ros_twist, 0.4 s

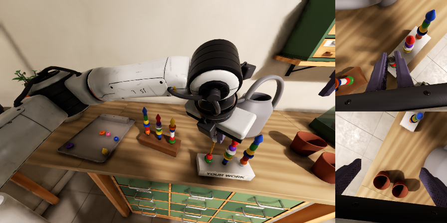R 392 -387 327, 0 0 -100, 94 34 0, 128. L 415 -119 180, 38 -32 -87, -65 -76 0, 16. Base. Head 6 35. Camera 158 9 447, 81 9 -57, 10 -99 0

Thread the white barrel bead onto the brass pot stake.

right_twist: {linear: {x: 0.000, y: 0.000, z: 0.000}, angular: {x: 0.00, y: 0.00, z: 0.00}}
right_gripper: {position: 0.128}
left_twist: {linear: {x: 0.000, y: -0.001, z: -0.065}, angular: {x: 0.00, y: 0.00, z: 0.00}}
left_gripper: {position: 0.000}
cmd_vel: {linear: {x: 0.000, y: 0.000}, angular: {z: 0.000}}
head: {pan: 0.00, tilt: 0.00}
